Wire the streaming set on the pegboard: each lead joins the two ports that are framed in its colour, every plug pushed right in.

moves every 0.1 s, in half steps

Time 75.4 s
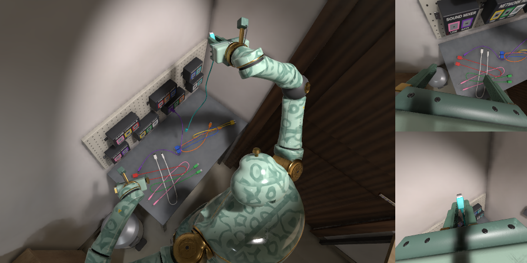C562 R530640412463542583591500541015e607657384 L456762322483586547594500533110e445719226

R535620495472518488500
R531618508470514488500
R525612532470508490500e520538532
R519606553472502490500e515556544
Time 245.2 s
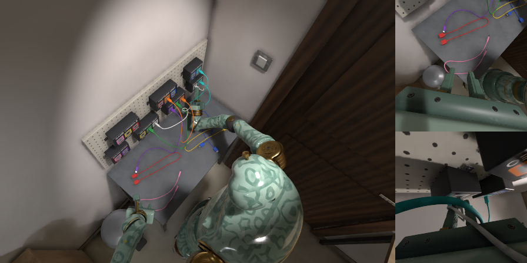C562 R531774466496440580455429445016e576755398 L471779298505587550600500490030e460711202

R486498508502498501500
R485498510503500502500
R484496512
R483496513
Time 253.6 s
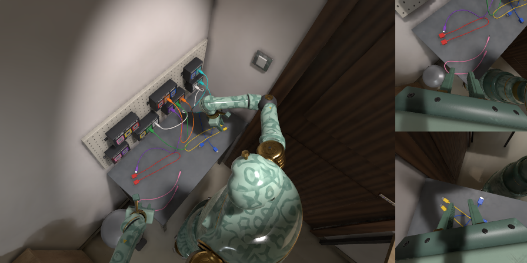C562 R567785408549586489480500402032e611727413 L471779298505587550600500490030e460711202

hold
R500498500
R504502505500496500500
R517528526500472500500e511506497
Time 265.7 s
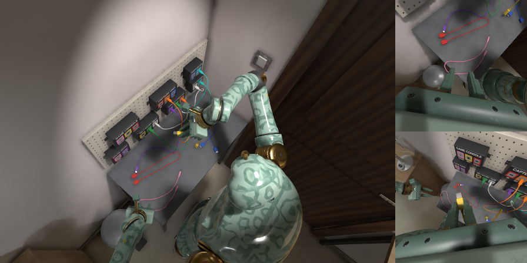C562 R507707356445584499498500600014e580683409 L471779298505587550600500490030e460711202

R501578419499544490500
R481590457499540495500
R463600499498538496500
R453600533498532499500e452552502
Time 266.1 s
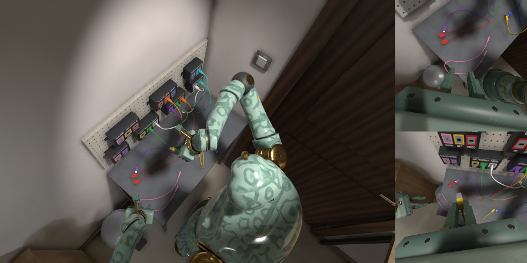C562 R502729347453587516532499595014e565677400 L471779298505587550600500490030e460711202

R447598550499526502500
R447596555499526502500
R446594557499526502500
R443594557499524502500
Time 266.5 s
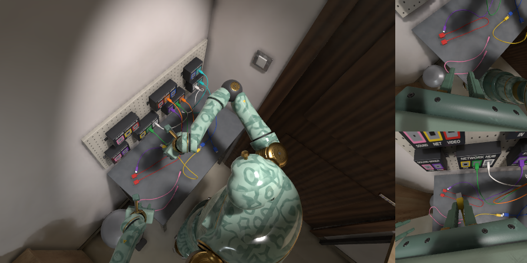C562 R490751358457587525549499587014e557692402 L471779298505587550600500490030e460711202

R444592560499522502500
R441580561499520502500
R440564560499518502500
R442544556499512502500
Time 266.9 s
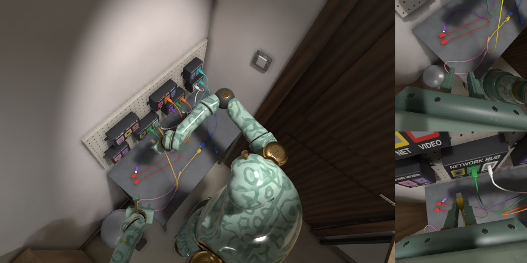C562 R477767371461587530561500579014e553706401 L471779298505587550600500490030e460711202

R448524549501506503500
R468510530
R490502513500502500500
hold
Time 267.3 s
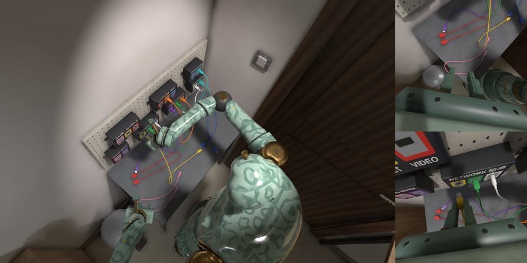C562 R471770376461586531562500578014e551709400 L471779298505587550600500490030e460711202

hold
hold
hold
hold
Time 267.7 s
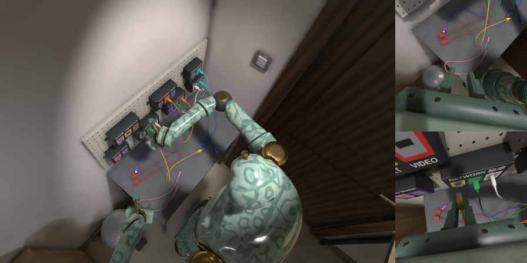C562 R471769376461586531562500578014e551709400 L471779298505587550600500490030e460711202

hold
R494518506
R486534513
R484532516
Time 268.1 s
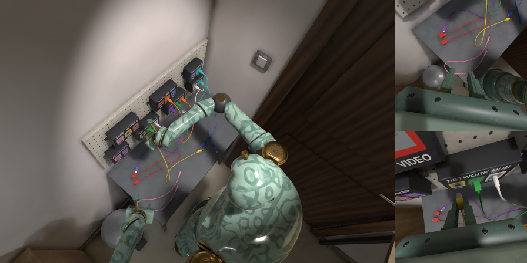C562 R469774378461587531563500578014e550712399 L471779298505587550600500490030e460711202

R485518514
R486508513
R488500509
R490498508
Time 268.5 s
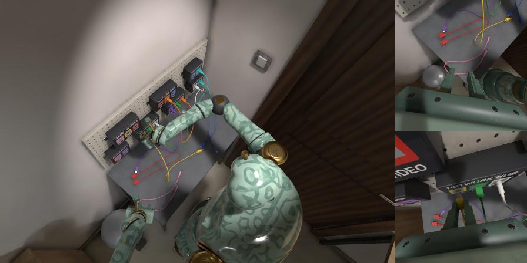C562 R466776380461587531562500578014e549714398 L471779298505587550600500490030e460711202

R494498506
R495500504
R495500504
R495500504
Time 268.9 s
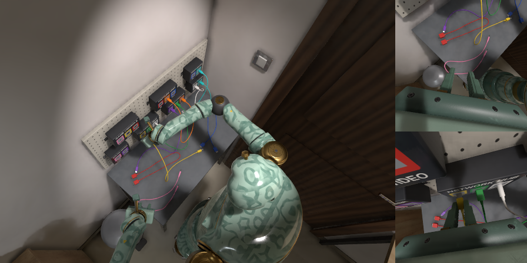C562 R465776381461586531562500578014e549715398 L471779298505587550600500490030e460711202

R491500507
R491500507
R491500507
hold
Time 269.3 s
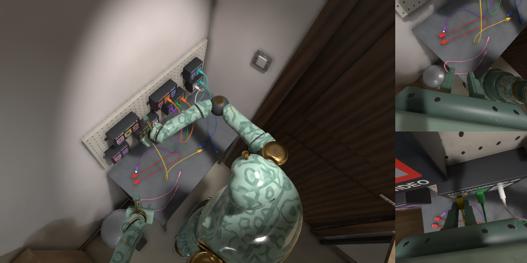C562 R464776382461587531562500578014e548715397 L471779298505587550600500490030e460711202

hold
R494502506501500503500
hold
hold
R491500507
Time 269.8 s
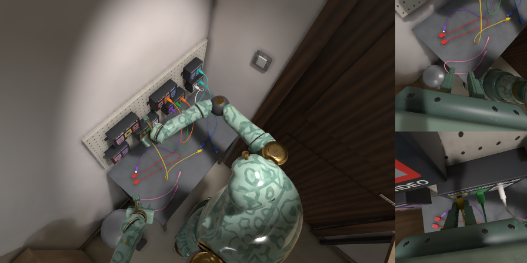C562 R464776382461587531562500578014e549715398 L471779298505587550600500490030e460711202

R489502510
R486502513
R485502514
R485502514
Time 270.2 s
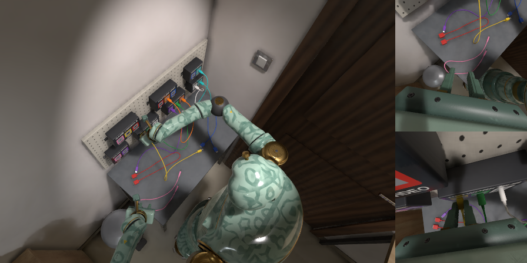C562 R463776383461587531562500578014e548715397 L471779298505587550600500490030e460711202

R484504516
R484504516504500505500
R484504516507500508500
hold
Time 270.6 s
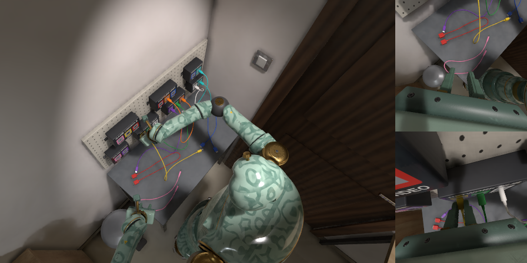C562 R463776383460586532563500578014e548716397 L471779298505587550600500490030e460711202

R484502516501500503500
hold
hold
R490502508
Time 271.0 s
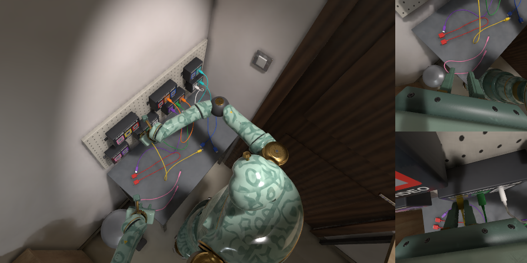C562 R463776383461587531563501578014e548716397 L471779298505587550600500490030e460711202

R497500505503500502510
R498500503
hold
hold
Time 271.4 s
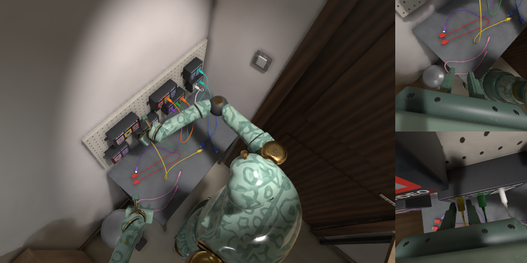C562 R462776383461586532563500578024e548715397 L470779298505587550600500490030e460711202

R505494496
R512478491
R523460481
R540454459498496499500
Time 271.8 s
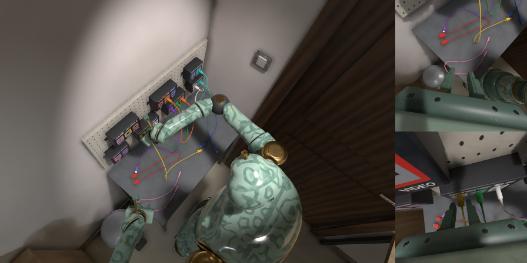C562 R465772381460586532562500578024e549713398 L471779298505587550600500490030e460711202

R550462439499488497500
R534482414499472497500
R509506394499456497511
R477530396500444500500
